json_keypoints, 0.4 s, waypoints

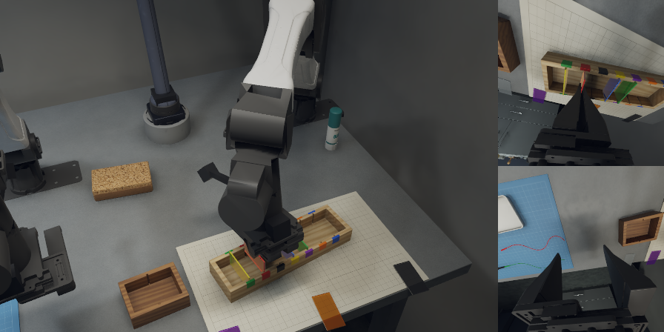R 397 -293 114, -1 5 -100, -5 100 5, 75. L 420 25 45, 20 3 -98, -16 99 0, 1. Camera 871 -176 656, -69 30 -66, 39 92 0
{"right": {"points": [397.9, -298.9, 234.2, 399.4, -340.5, 112.0, 394.8, -245.7, 116.6]}, "left": {"points": [395.7, 21.2, 162.1, 418.1, 35.0, 44.6, 421.4, 14.2, 44.7]}}

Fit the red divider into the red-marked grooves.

{"right": {"points": [397.9, -298.8, 234.2, 399.4, -340.4, 112.0, 394.8, -245.6, 116.6]}, "left": {"points": [399.5, 19.0, 152.0, 417.9, 33.4, 33.8, 421.2, 13.6, 33.6]}}
